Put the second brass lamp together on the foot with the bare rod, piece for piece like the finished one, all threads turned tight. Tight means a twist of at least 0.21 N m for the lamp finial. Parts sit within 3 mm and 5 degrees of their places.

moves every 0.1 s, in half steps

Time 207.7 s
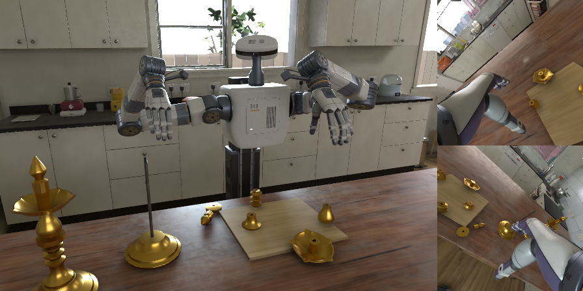C517 R459559488500600500530500405096t515488623i521606624m504606625r487607622l472604602e410565556 L579558467500600500470500595096t515512623i521394624m504394625r487393622l472396602e635539537

hold
B500496500
B500487500
B500475500
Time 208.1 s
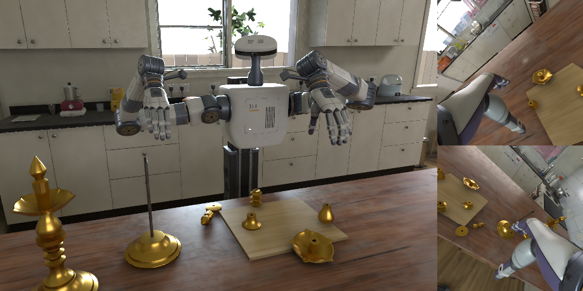C517 R457558487500600500530500405096t515488623i521606624m504606625r487607622l472604602e408565556 L577558467499600500470500595096t515512623i521394624m504394625r487393622l472396602e633539537

B500463500
B500453500
B500445500
B500439500
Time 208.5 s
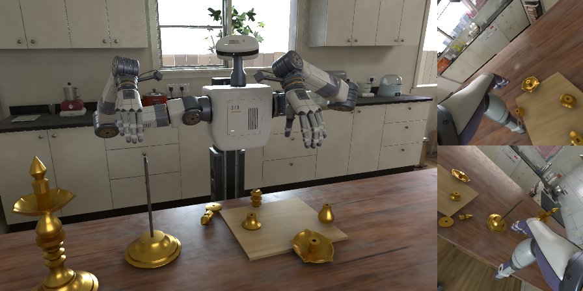C517 R435559480500600500530500405096t515488623i521606624m504606625r487607622l472604602e389565550 L555558460500600500470500595096t515512623i521394624m504394625r487393622l472396602e614539531

B499437499
B499437499
B501441500
B501446500
